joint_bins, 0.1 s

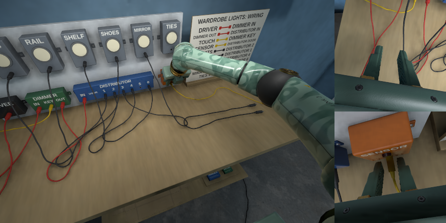R joints 84 33 -78 68 78 -74 60, 710 -249 65, 54 1 -84, -1 -100 -2, 24. L joints 137 67 -122 122 102 -81 79, 506 320 203, 52 1 -85, 0 -100 -1, 27. Torso joints 312. Base. Head -20 45. Camera 153 -28 470, 66 -24 -71, -34 -94 0

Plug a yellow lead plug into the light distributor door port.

129 130 128 132 129 126 131 56 128 128 128 128 128 128 128 61 128 128 128 128 128 128
